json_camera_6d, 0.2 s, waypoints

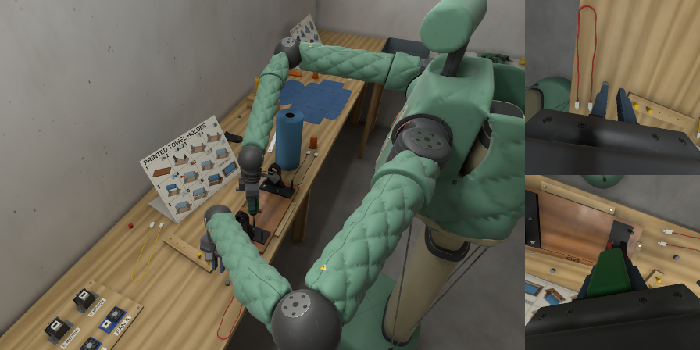R -38 101 1258, 0 74 67, 8 67 -74, 42. L -145 305 1125, -7 84 54, -91 -28 32, 17. Base. Camera 1098, -1 -75 -67
{"right": {"position": [-0.038, 0.101, 1.258], "rotation": [0.996, -0.059, 0.060, 0.084, 0.667, -0.740], "gripper": 0.042}, "left": {"position": [-0.145, 0.305, 1.125], "rotation": [-0.419, 0.470, -0.777, -0.906, -0.280, 0.318], "gripper": 0.017}, "base": [0.000, 0.000, 0.000]}

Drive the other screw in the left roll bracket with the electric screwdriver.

{"right": {"position": [-0.038, 0.106, 1.263], "rotation": [0.997, -0.053, 0.064, 0.083, 0.667, -0.740], "gripper": 0.032}, "left": {"position": [-0.145, 0.305, 1.124], "rotation": [-0.419, 0.469, -0.777, -0.905, -0.281, 0.318], "gripper": 0.017}, "base": [0.000, 0.000, 0.000]}
